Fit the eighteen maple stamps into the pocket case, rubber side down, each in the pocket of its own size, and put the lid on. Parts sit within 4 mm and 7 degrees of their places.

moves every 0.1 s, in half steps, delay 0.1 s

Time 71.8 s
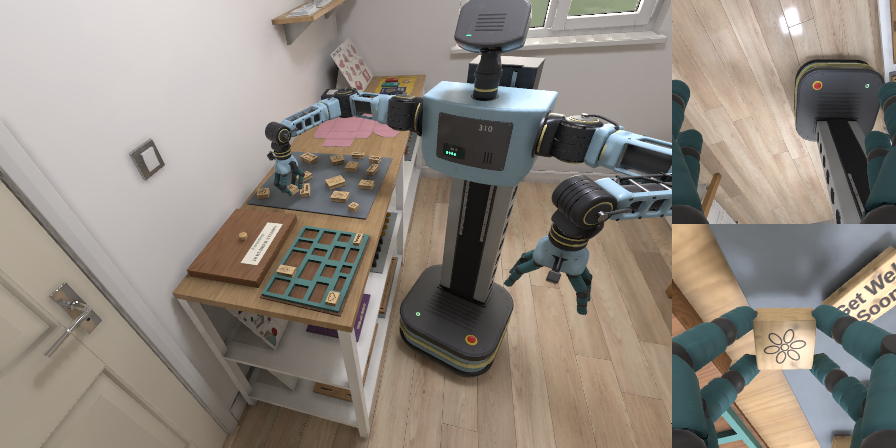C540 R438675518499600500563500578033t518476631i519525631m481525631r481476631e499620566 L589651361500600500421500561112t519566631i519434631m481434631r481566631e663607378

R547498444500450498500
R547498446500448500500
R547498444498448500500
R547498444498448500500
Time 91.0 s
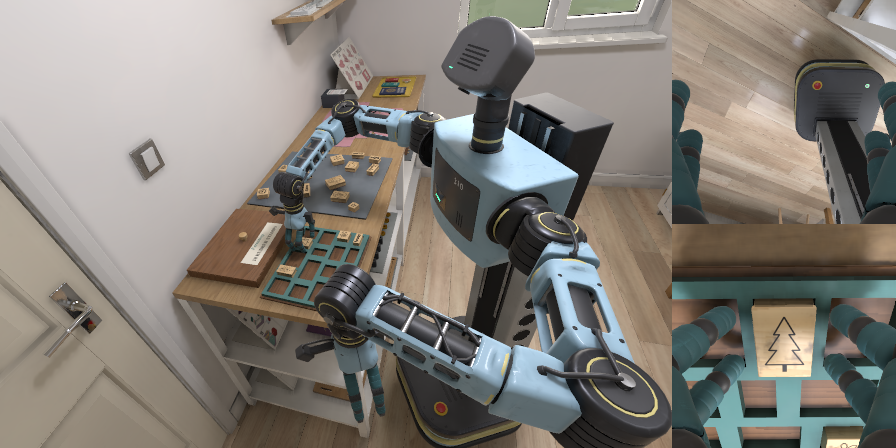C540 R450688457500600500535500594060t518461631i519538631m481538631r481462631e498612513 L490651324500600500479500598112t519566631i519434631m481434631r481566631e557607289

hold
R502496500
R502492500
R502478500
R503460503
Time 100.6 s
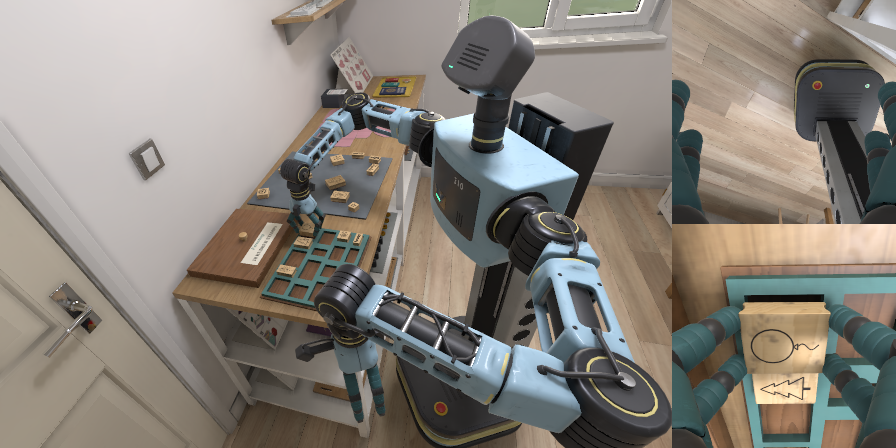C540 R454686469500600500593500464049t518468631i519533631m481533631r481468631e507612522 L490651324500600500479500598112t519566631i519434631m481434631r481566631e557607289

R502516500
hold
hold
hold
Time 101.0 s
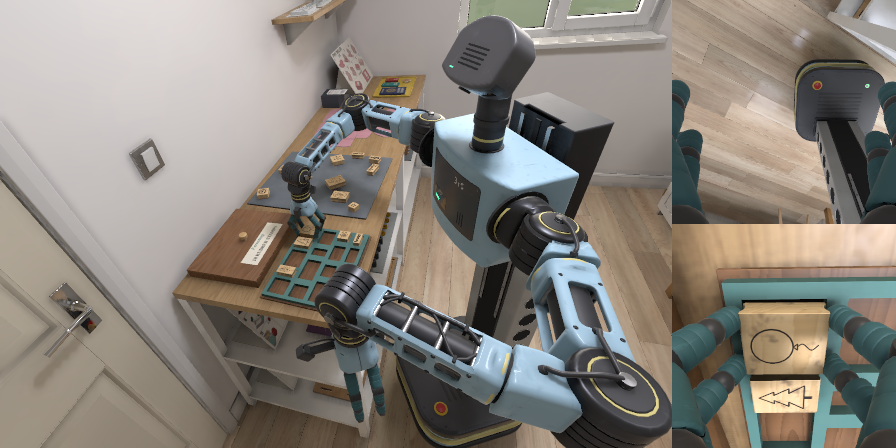C540 R454687469500600500593500464049t518468631i519533631m481533631r481468631e507612522 L490651324500600500479500598112t519566631i519434631m481434631r481566631e557607289

R502494500
R502486500
R502480500
R502478500
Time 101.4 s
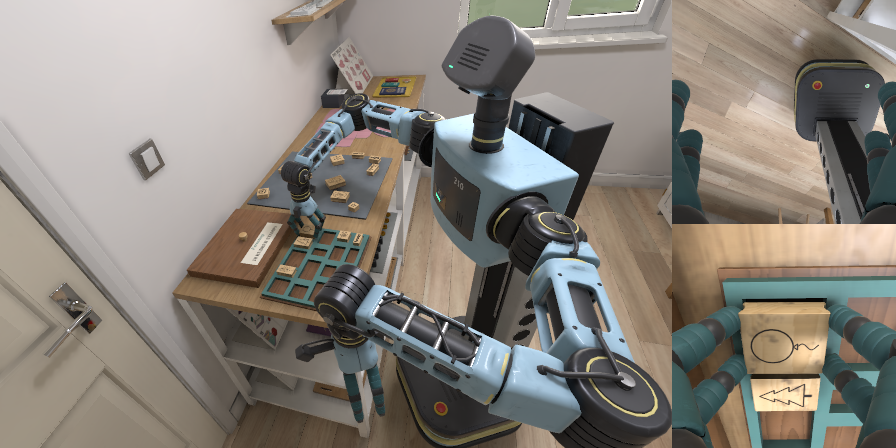C540 R454686469500600500593500464049t518468631i519533631m481533631r481468631e507612522 L490651324500600500479500598112t519566631i519434631m481434631r481566631e557607289

hold
hold
hold
hold
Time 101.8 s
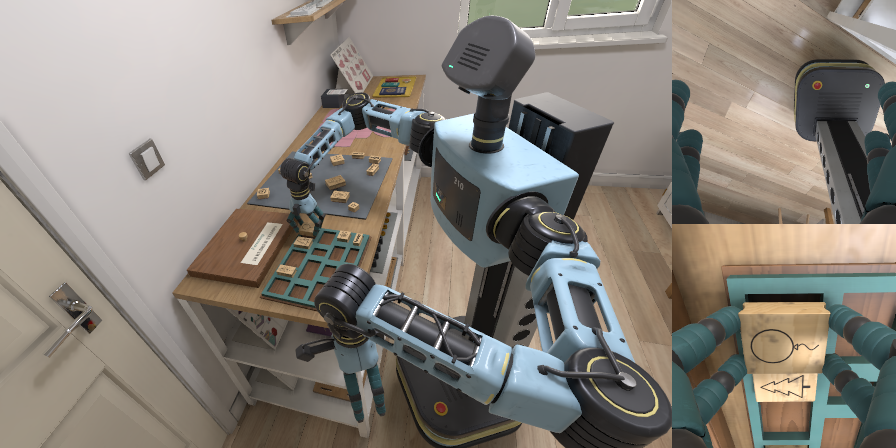C540 R454684470500600500593500464049t518468631i519533631m481533631r481468631e507612522 L490651324500600500479500598112t519566631i519434631m481434631r481566631e557607289

hold
hold
hold
R504498501
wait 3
R501500502
R501504502500498500500
R501508502
R502514500
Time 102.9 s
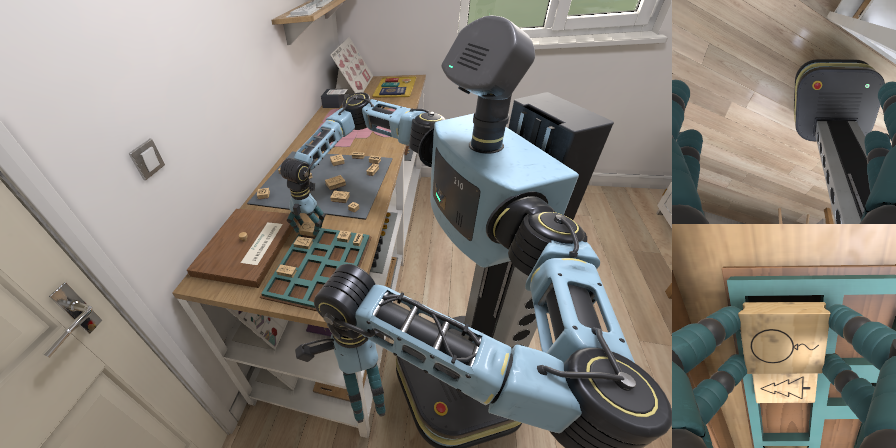C540 R455685470500600500594500465049t518468631i519533631m481533631r481468631e507612523 L490651324500600500479500598112t519566631i519434631m481434631r481566631e557607289

R502518500
R502518500
R502514500
hold
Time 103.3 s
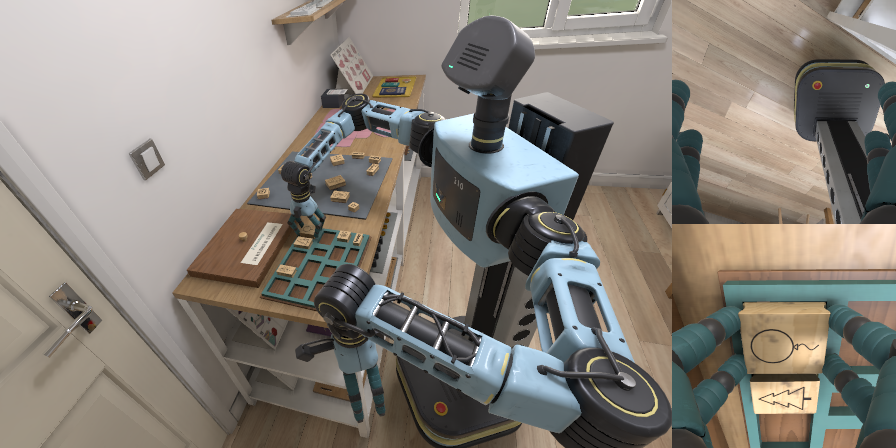C540 R455688470500600500594500465049t518468631i519533631m481533631r481468631e507612522 L490651324500600500479500598112t519566631i519434631m481434631r481566631e557607289

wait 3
Rt500504500i500492499m500492499r500507499
Rt500499500i500499500m500499500r500499500
Rt500498500i500502500m500502500r500498500
Rt500496500i500504500m500504500r500496500
Rt500494500i500507500m500507500r500494500
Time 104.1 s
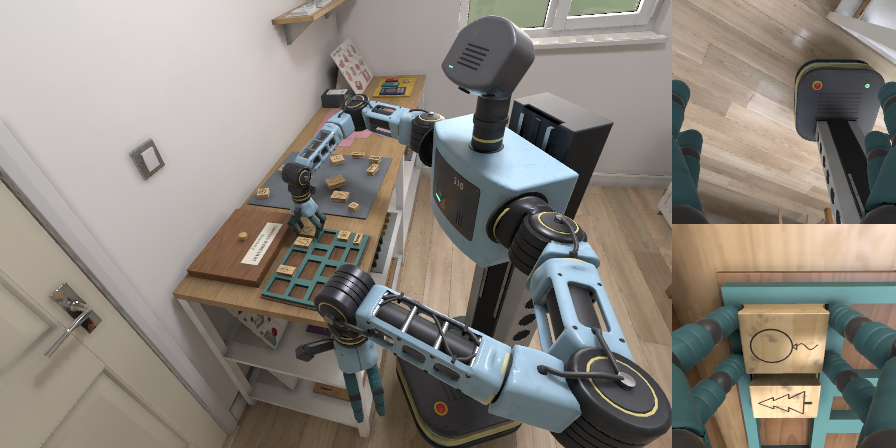C540 R455688470500600500594500465053t518466631i519534631m481534631r481465631e507613522 L490651324500600500479500598112t519566631i519434631m481434631r481566631e557607289

Rt500494500r500494500
Rt500497500i500504500m500504500r500496500
R502498500i500501500
R502496500
R502492499
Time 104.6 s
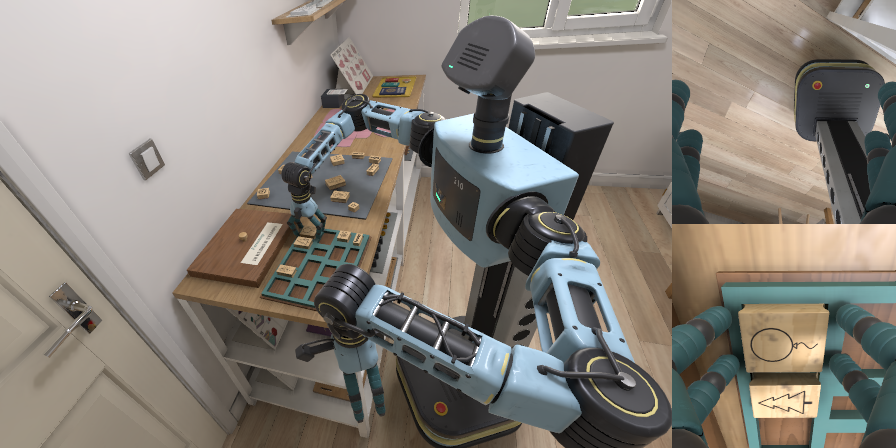C540 R455688470500600500594500465064t518460631i519540631m481540631r481460631e507613522 L490651324500600500479500598112t519566631i519434631m481434631r481566631e557607289

R502478500
R504458501500502500500
R508444518500510500500
R517442548500520500500
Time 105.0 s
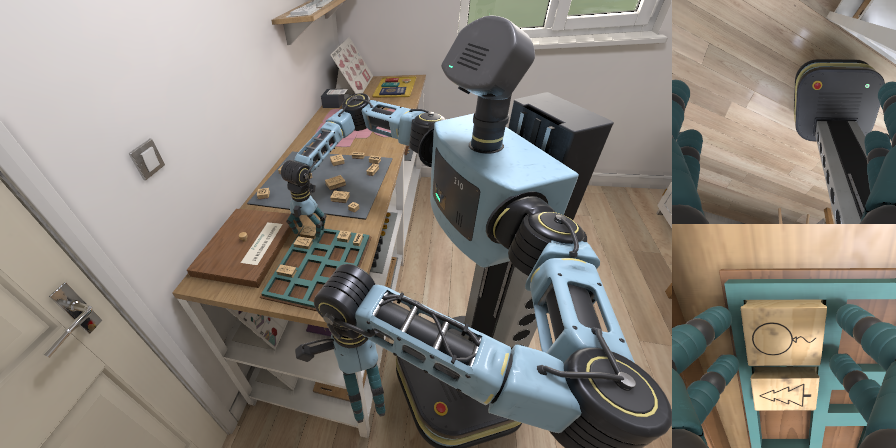C540 R455684470500600500594500465064t518460631i519540631m481540631r481460631e508612523 L490651324500600500479500598112t519566631i519434631m481434631r481566631e557607289

R529452583500532500500
R538470613500540500500
R545486631500544498500
R547496640500546498500
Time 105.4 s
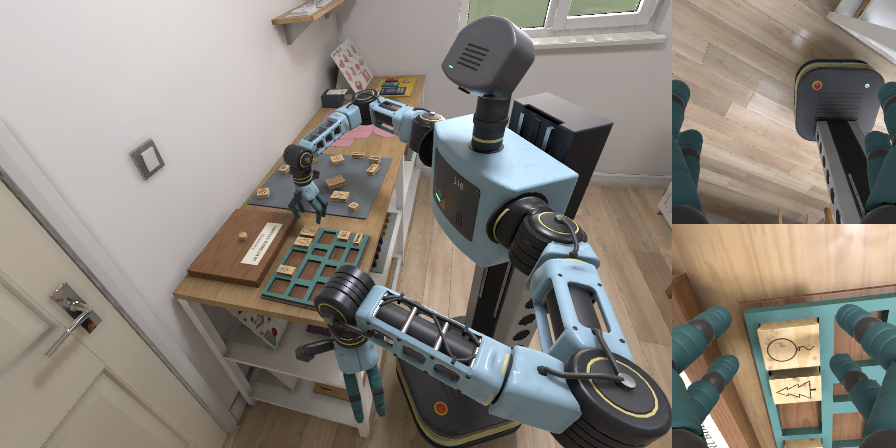C540 R459677483499600500586501449064t518460631i519540631m481540631r481460631e521612531 L490651324500600500479500598112t519566631i519434631m481434631r481566631e557607289

R548500644500548498500
R550502647500548498500
R550502647500550498500e600522521
R550500647502548499500e589522516
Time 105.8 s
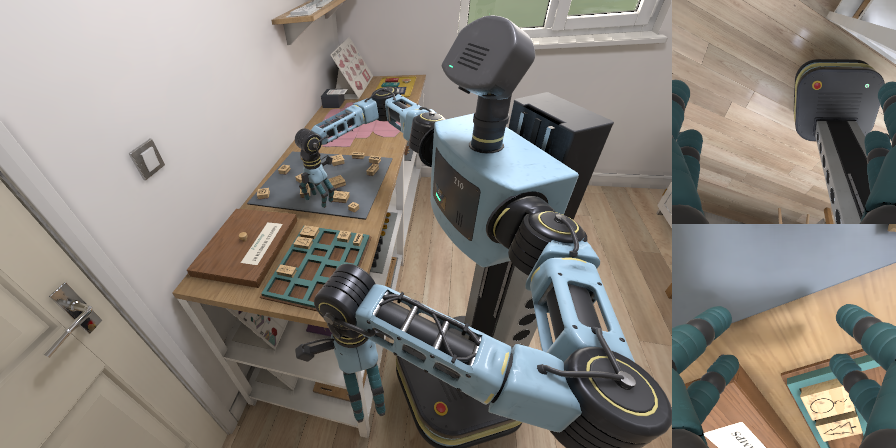C540 R466677506500600499570500429064t518460631i519540631m481540631r481460631e538615538 L490651324500600500479500598112t519566631i519434631m481434631r481566631e557607289

R549500642502548500500e580522510
R546502635502546499500e569518505
R544502622500542498500
R537502606500536500500
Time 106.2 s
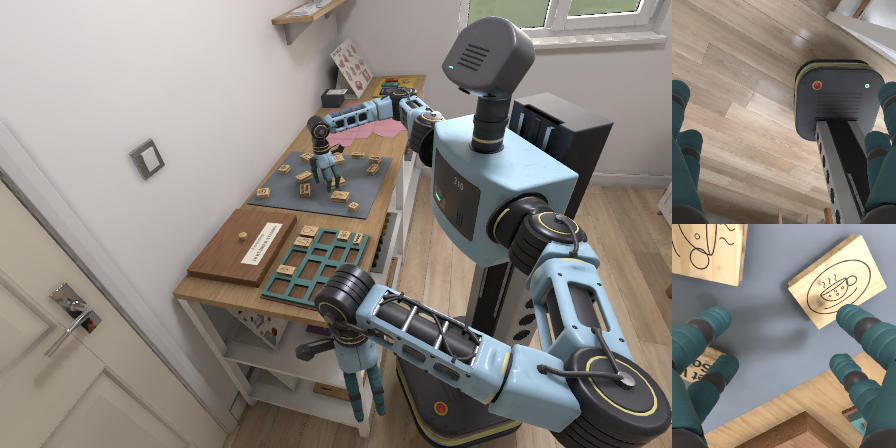C540 R472677526500600499552500415064t518460631i519540631m481540631r481460631e548618539 L490651324500600500479500598112t519566631i519434631m481434631r481566631e557608289

R530508584502528500500
R522514561502520500500
R515514539
R508510518
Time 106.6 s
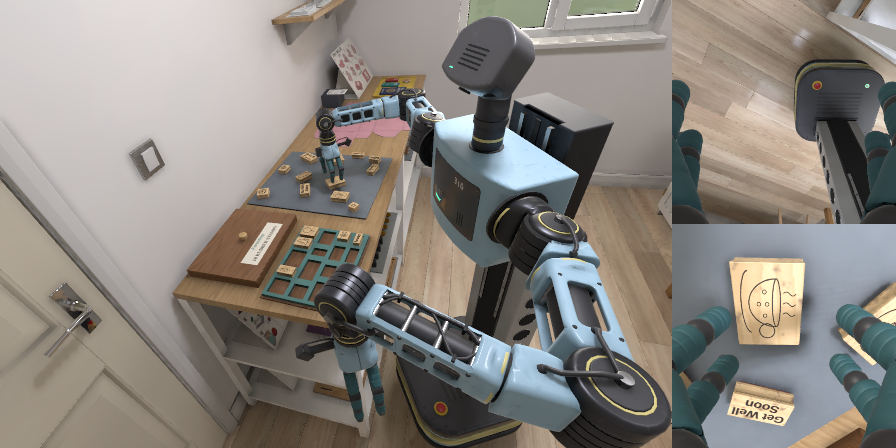C540 R477678541500600499536499407064t518460631i519540631m481540631r481460631e554619539 L490651324500600500479500598112t519566631i519434631m481434631r481566631e557607289

hold
hold
hold
hold
hold
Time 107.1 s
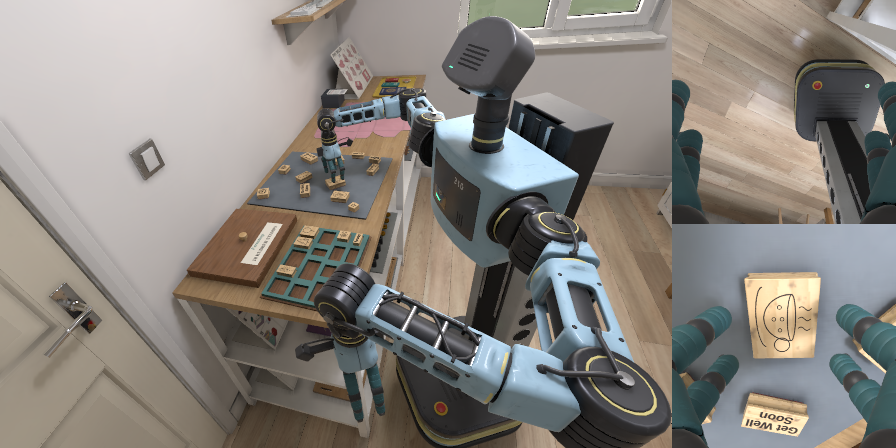C540 R478680543500600500534500406064t518460631i519540631m481540631r481460631e554619539 L490651324500600500480500598112t519566631i519434631m481434631r481566631e557607289

R502510500
R502522500
R502534500
R500538498
R502534499
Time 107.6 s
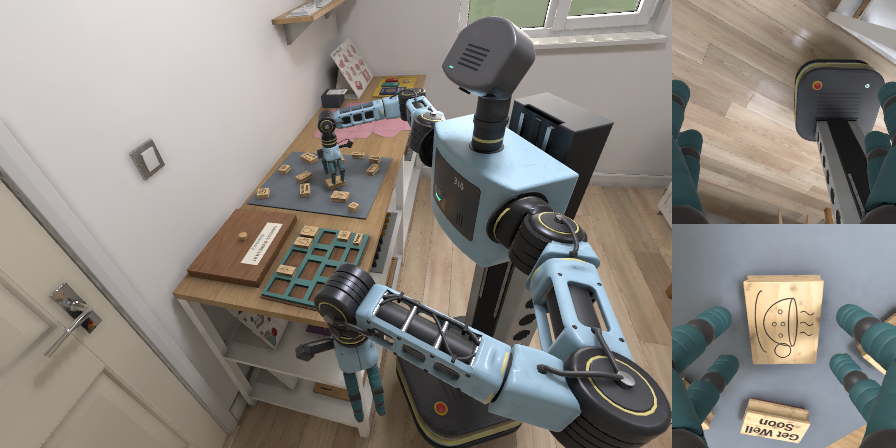C540 R478682543500600500534500406064t518460631i519540631m481540631r481460631e554618539 L490651324500600500479500598112t519566631i519434631m481434631r481566631e557607289

R502526499
R502516500
R502508500
hold
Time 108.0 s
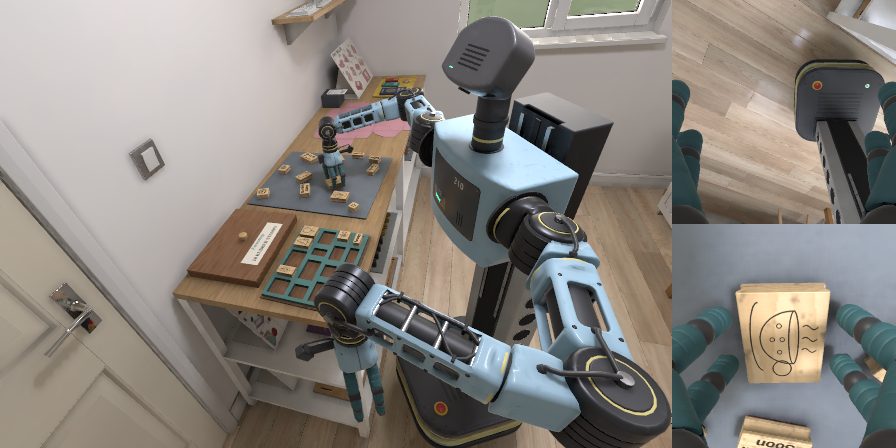C540 R478688543500600500534500406064t518460631i519540631m481540631r481460631e553618539 L490651324500600500479500598112t519566631i519434631m481434631r481566631e557607289

hold
hold
Rt500505500i500495500m500495500r500505500
R502500499
Rt500505500i500495500m500495500r500505500
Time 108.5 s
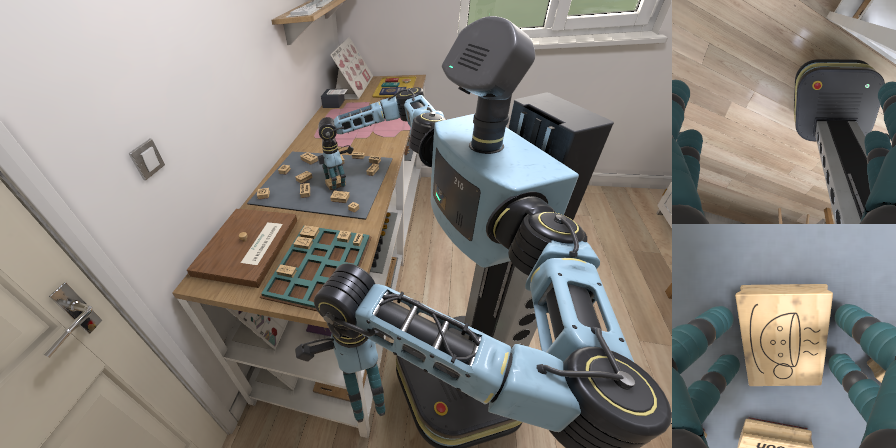C540 R478688543500600500534500406057t518464631i519537631m481537631r481463631e553618539 L490651324500600500479500598112t519566631i519434631m481434631r481566631e557607289

Rt500505500i500495500m500495500r500505500
Rt500505500i500495500m500495500r500505500
R502496499t501500500i500495500m500495500r500505500
R502480499t500501500i500498500m500498500r500501500e504508499
R500460498t500505499i500493499m500493499r500507499
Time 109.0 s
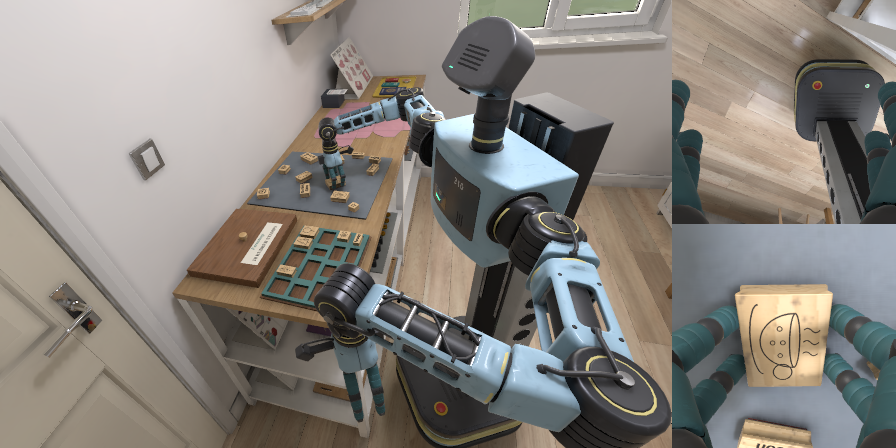C540 R478688543500600500534500406051t518466631i519534631m481534631r481466631e553618539 L490651324500600500479500598112t519566631i519434631m481434631r481566631e557607289

R497438489500496500500t500510499i500487498m500487498r500513498
R493428471500488500500t500511498i500484497m500484497r500516497
R481438437500480500500
R470460406500474500500
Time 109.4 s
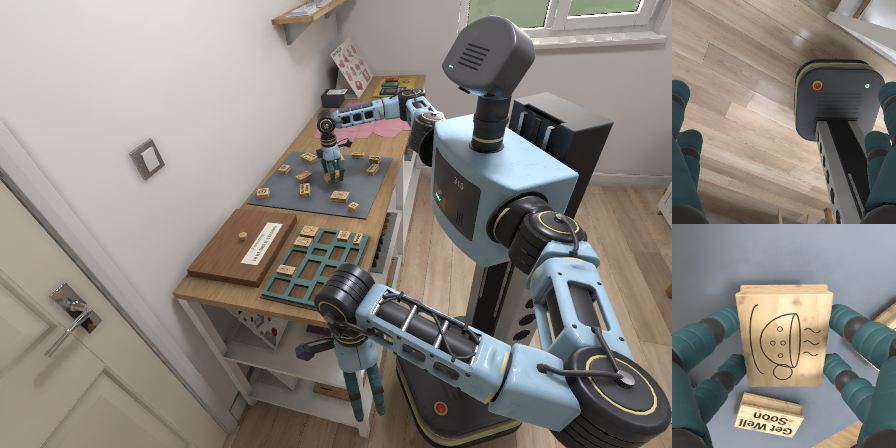C540 R477679541500600500537500407049t518468631i519533631m481533631r481468631e554619539 L490651324500600500479500598112t519566631i519434631m481434631r481566631e557607289

R460480379500470498500
R457492366500470498500
R456496361500468500500
R457498359500468500500
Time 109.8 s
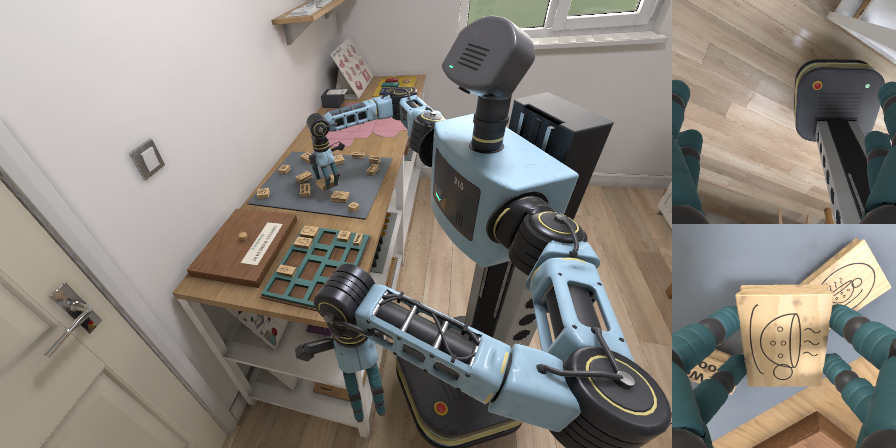C540 R471676522500600501552500414049t518468631i519533631m481533631r481468631e547617539 L490651324500600500479500598112t519566631i519434631m481434631r481566631e557607289

R457498359498468501500
R455498359498468501500
R455498359498468501500
R455498359498468500500e391476456 Le498500501
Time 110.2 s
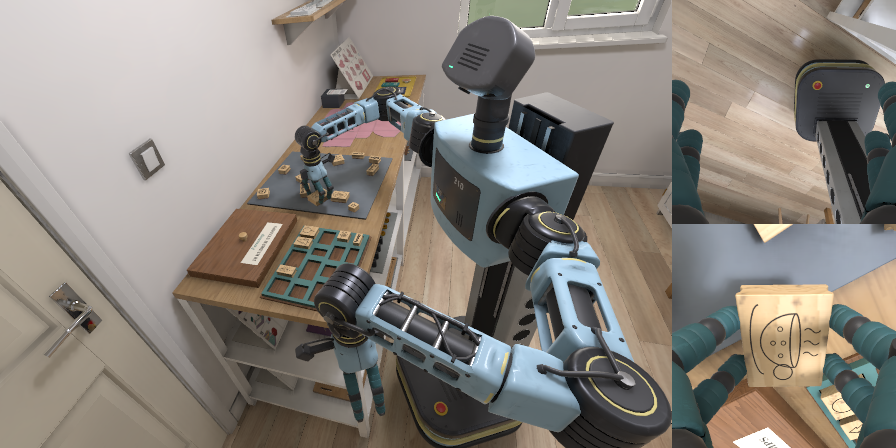C540 R463676500500600501566500425049t518468631i519533631m481533631r481468631e533614536 L490651324500600500479500598112t519566631i519434631m481434631r481566631e557607289

R455500359498468500500e392474446
R455498359498468501500e392472436
R455498359500468502500
R455496359500468502500
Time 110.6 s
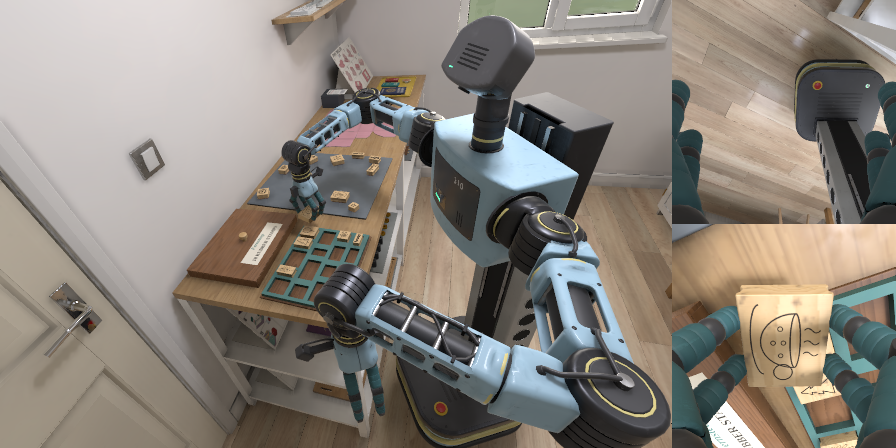C540 R455676475501600501580500440049t518468631i519533631m481533631r481468631e511609525 L490651324500600500479500598112t519566631i519434631m481434631r481566631e557608289

R456498361498468501500
R458498364498468501500
R459502374498470501500
R464504390498474501500
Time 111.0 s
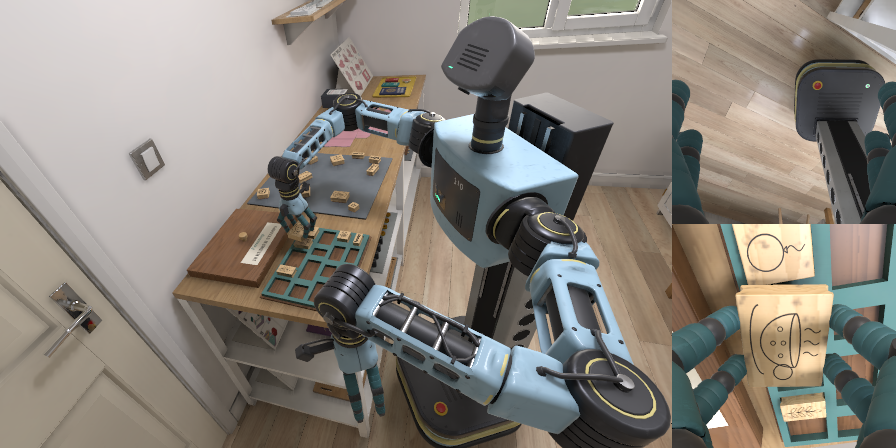C540 R449676456501600501588500453049t518468631i519533631m481533631r481468631e500608514 L490651324500600500479500598112t519566631i519434631m481434631r481566631e557608289

R473518417498478501500
R483532446498484501500
R492536473
R497532489500496502500
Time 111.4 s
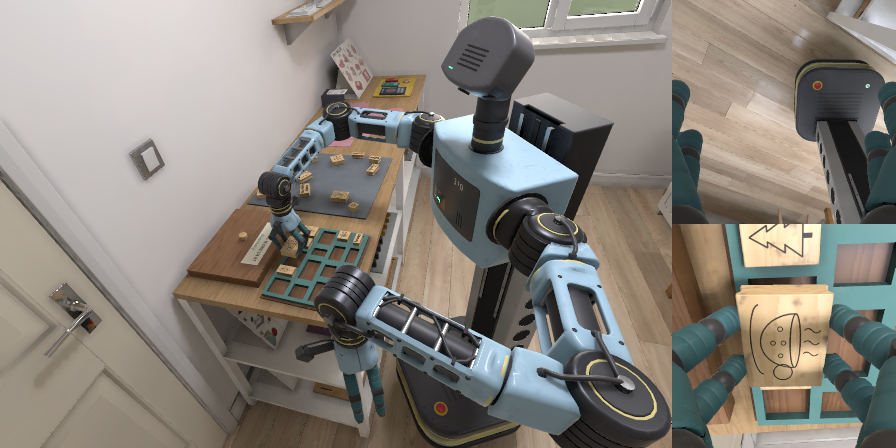C540 R444680442501600500593499464049t518468631i519533631m481533631r481468631e491610501 L490651324500600500479500598112t519566631i519434631m481434631r481566631e557608289

R500520498
hold
hold
hold
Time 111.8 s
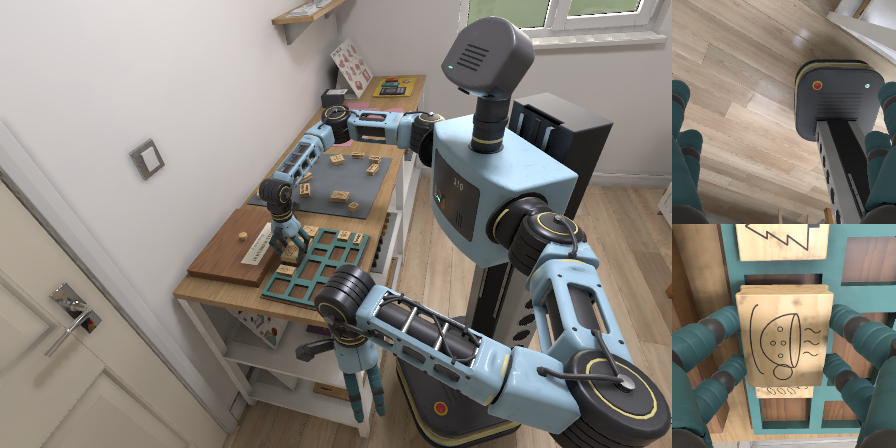C540 R444682441501600500593500464049t518468631i519533631m481533631r481468631e490611500 L490651324500600500479500598112t519566631i519434631m481434631r481566631e557608289

hold
R501506502500498502500
R501514502
R501520502
R501522502
R501522502
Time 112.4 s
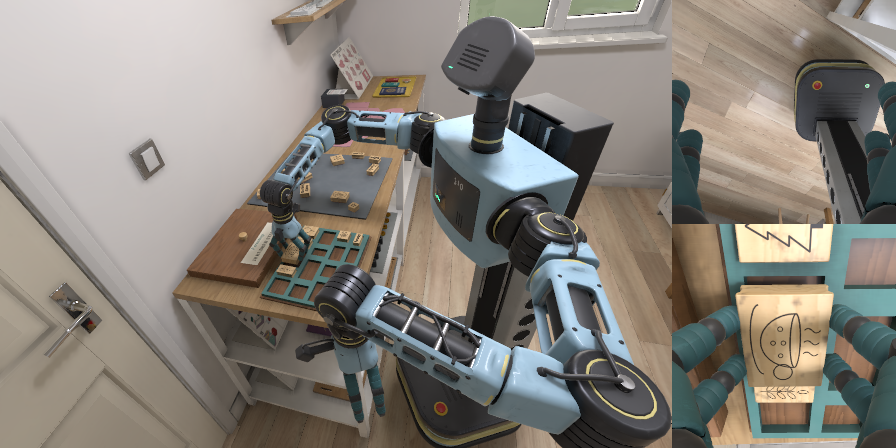C540 R444684442500600500594500465049t518468631i519533631m481533631r481468631e490611500 L490651324500600500479500598112t519566631i519434631m481434631r481566631e557608289

R502520500
R502514500
hold
hold
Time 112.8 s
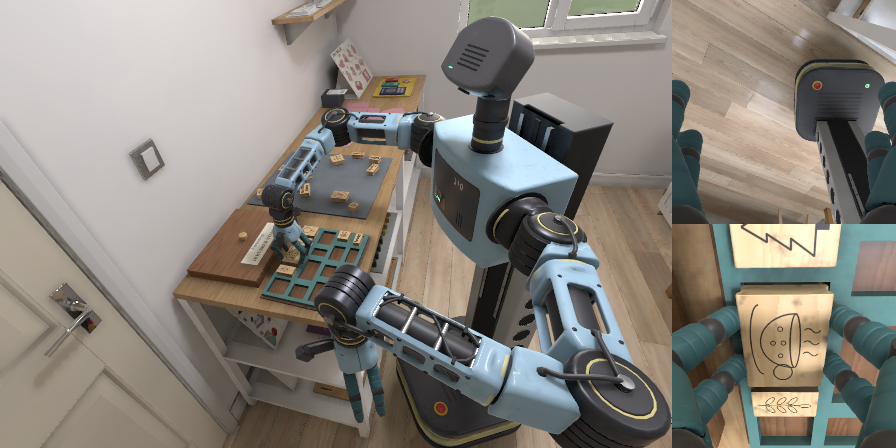C540 R444688442500600500594500465049t518468631i519533631m481533631r481468631e490613500 L490651324500600500479500598112t519566631i519434631m481434631r481566631e557608289

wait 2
Rt500505500i500492499m500492499r500507499
Rt500500501i500500501m500500501r500500501
Rt500498500i500502500m500502500r500498500
Rt500496500i500504500m500504500r500496500
Rt500493499i500507499m500507499r500493499
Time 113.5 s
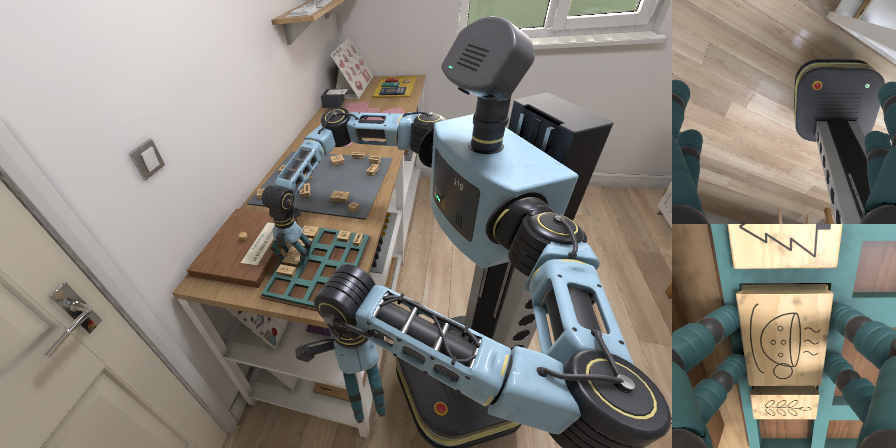C540 R444688442500600500594500465053t518466631i519535632m481535632r481466631e490613500 L490651324500600500479500598112t519566631i519434631m481434631r481566631e557608289

Ri500505499m500505499
Rr500496500
Rt500499500m500501500
R502496500
R502492500
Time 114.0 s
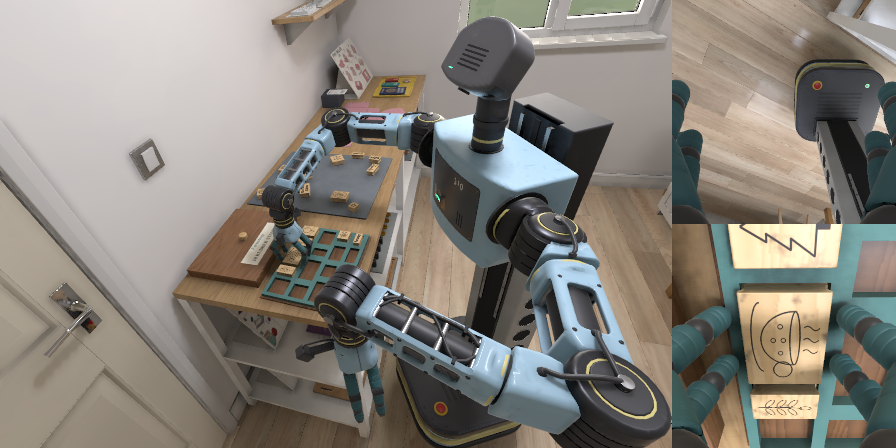C540 R444688442500600500594500465064t518460631i519540631m481540631r481460631e490613500 L490651324500600500479500598112t519566631i519434631m481434631r481566631e557608289

R503478503
R503460503
R506446518500504500500
R512442542500510500500e522470536
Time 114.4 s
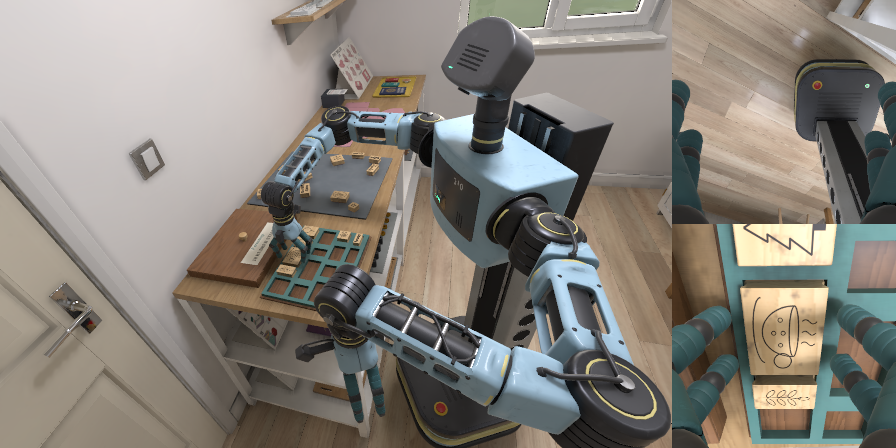C540 R444683442500600500594500465064t518460631i519540631m481540631r481460631e491611501 L490651324500600500479500598112t519566631i519434631m481434631r481566631e557608289

R520452575500516498500
R528470604500520498500
R535486624500524498500
R536496637500526498500
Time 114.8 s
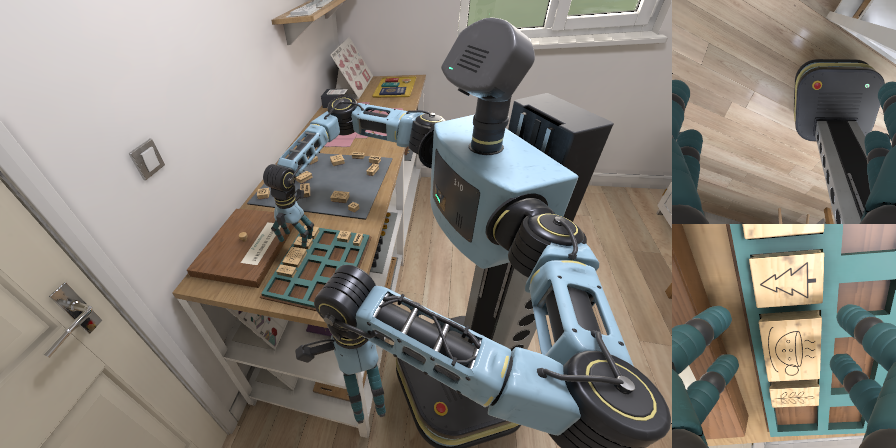C540 R447677456500600500590500456064t518460631i519540631m481540631r481460631e498608512 L490651324500600500479500598112t519566631i519434631m481434631r481566631e557608289

R537500641500526498500
R539500642500526500500
R539500642500526500500
R539500642500528498500
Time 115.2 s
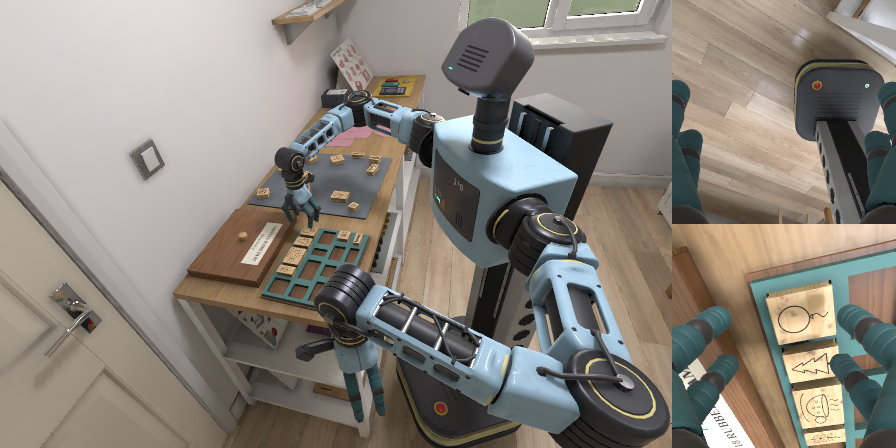C540 R452677475499600499583500445064t518460631i519540631m481540631r481460631e508610523 L490651324500600500479500598112t519566631i519434631m481434631r481566631e557608289

R539500642500528498500
R539500642502528499500
R539500642502526499500
R539500642502526499500
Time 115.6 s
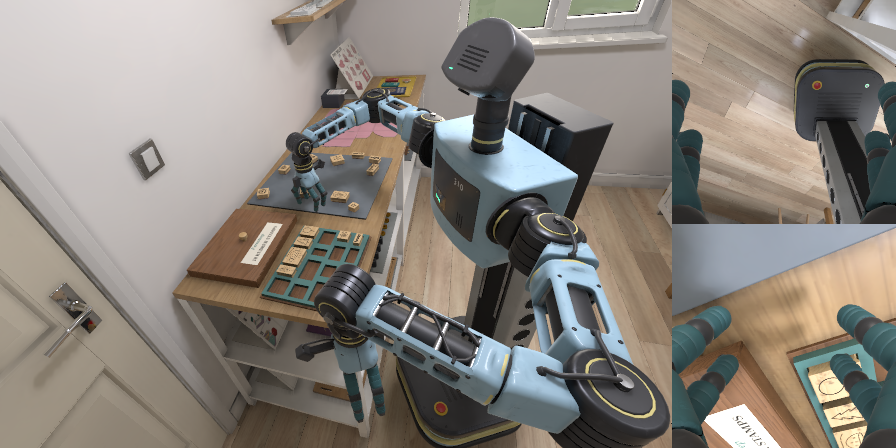C540 R459677501500600499573500432064t518460631i519540631m481540631r481460631e527614534 L490651324500600500479500598112t519566631i519434631m481434631r481566631e557608289

R539500642502526499500
R539500642502528499500
R539500640502528500500
R539500640502528500500
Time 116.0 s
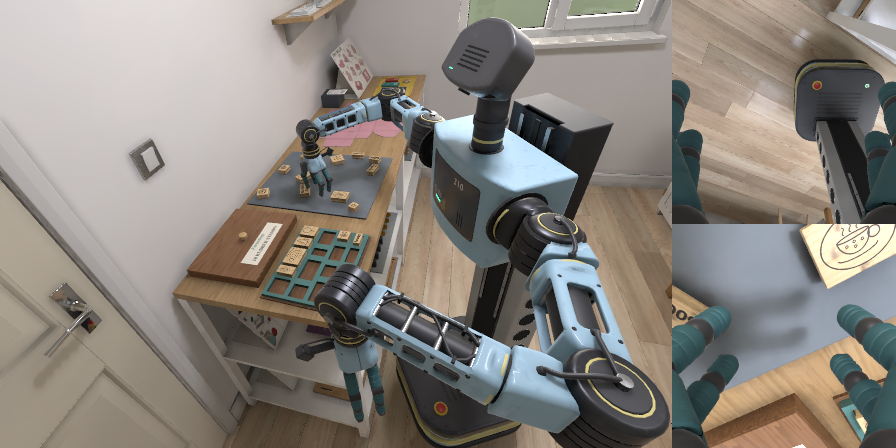C540 R463677520500600499563499423064t518460631i519540631m481540631r481460631e537615537 L490651324500600500479500598112t519566631i519434631m481434631r481566631e557608289

R539500640502526500500
R537500641502526500500e534510502
R537500639502526500500e524508502
R537500639502528500500e516510500
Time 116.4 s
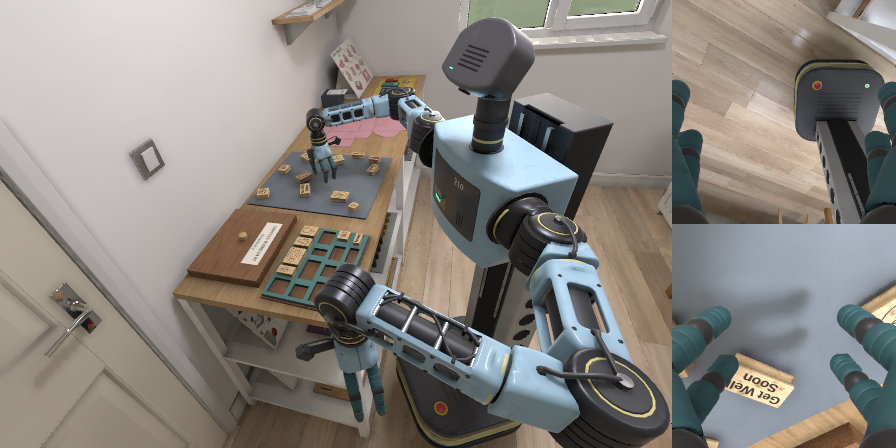C540 R469677543500600499551500414064t518460631i519540631m481540631r481460631e545616539 L490651324500600500479500598112t519566631i519434631m481434631r481566631e557608289

R539498640502528499500
R539500640502528499500
R538500635502526499500
R534500626502524500500
